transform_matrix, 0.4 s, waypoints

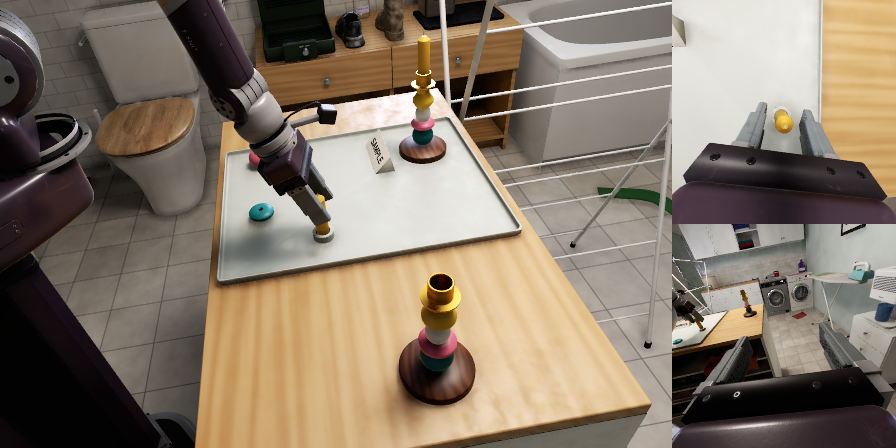R 230 -238 182, 70 71 -7, 71 -70 2, 94. L 199 496 72, 30 26 -92, 67 -74 0, 47. Base. Camera 693 110 565, -58 49 -65, 70 70 -10
right matrix: 0.035 0.714 0.699 0.230 0.063 -0.700 0.712 -0.238 0.997 0.019 -0.070 0.182; gripper: 0.094
left matrix: 0.681 0.669 0.298 0.199 0.615 -0.743 0.264 0.496 0.398 0.003 -0.917 0.072; gripper: 0.047
base: 0.000 0.000 0.000

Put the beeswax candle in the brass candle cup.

right matrix: 0.035 0.714 0.699 0.230 0.063 -0.700 0.712 -0.238 0.997 0.019 -0.069 0.182
left matrix: 0.680 0.669 0.298 0.200 0.614 -0.743 0.268 0.495 0.400 0.001 -0.916 0.069
